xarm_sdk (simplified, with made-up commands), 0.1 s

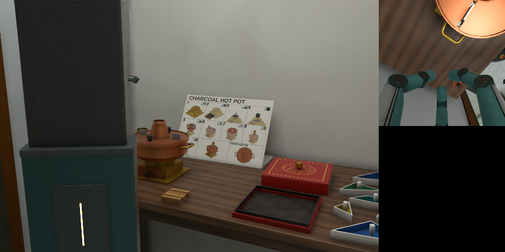R 609 18 249, 0 0 -100, -88 48 0, 26, tips 0 -21 152, 18 11 152, -19 11 153. Base. Camera -956 -182 542, 97 -6 -23, -7 -100 0
arm.set_servo_cartesian([608.8, 18.1, 249.3, 180.0, -0.1, -118.8])
arm.set_gripper_position(149)
arm.move_thumb(0.0, -21.2, 152.1)
arm.move_index(18.2, 10.5, 152.3)
arm.move_middle(-18.8, 10.8, 152.8)
base.move(0.0, 0.0, 0.0)

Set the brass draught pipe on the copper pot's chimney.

arm.set_servo_cartesian([609.3, 16.2, 249.3, 179.9, 0.0, -118.8])
arm.set_gripper_position(151)
arm.move_thumb(0.0, -21.3, 152.1)
arm.move_index(18.2, 10.8, 152.3)
arm.move_middle(-18.9, 10.8, 152.7)
base.move(1.1, 0.0, 1.0)
